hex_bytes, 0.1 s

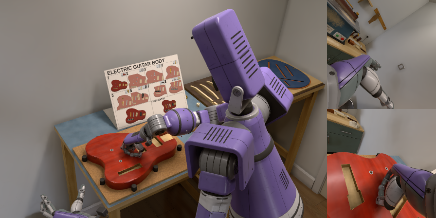R -83 1128 1219, 0 100 -1, -93 1 36, 5, tips 18 32 106, 18 61 108, 7 43 65, -10 41 58. L -257 872 765, -29 0 96, 95 -12 29, 96, tips 15 12 123, 21 -106 124, 4 -106 125, -13 -107 122. Base. Camera 1181, 3 58 81, 100 -5 0

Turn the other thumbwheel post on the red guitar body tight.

8067F97FE7FA805A5BFFF800800800800800800800800800800800800800800800800800800000800800800800800800800800800800800800800800800
